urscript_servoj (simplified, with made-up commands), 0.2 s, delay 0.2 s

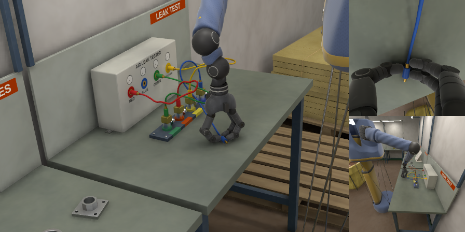R joints 77 31 -125 115 -53 -24 -52, 494 -119 3, -5 4 -100, -76 -65 1, 12, tips 0 -19 158, 15 14 159, -15 17 159. Torso joints 934. Base. Camera 141 1365 852, 30 -85 -44, -95 -30 -7
servoj([1.3435, 0.5388, -2.1789, 2.0062, -0.9295, -0.4187, -0.9092])
rq_move(235)
set_thumb([0.000, -0.019, 0.158])
set_index([0.015, 0.014, 0.159])
set_middle([-0.015, 0.017, 0.159])
set_torso([0.934])
set_base([0.000, 0.000, 0.0000])

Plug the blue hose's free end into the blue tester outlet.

servoj([1.3442, 0.5408, -2.1787, 2.0049, -0.9285, -0.4169, -0.9129])
rq_move(237)
set_thumb([0.000, -0.016, 0.159])
set_index([0.015, 0.016, 0.160])
set_middle([-0.015, 0.016, 0.160])
set_base([0.000, 0.000, 0.0001])
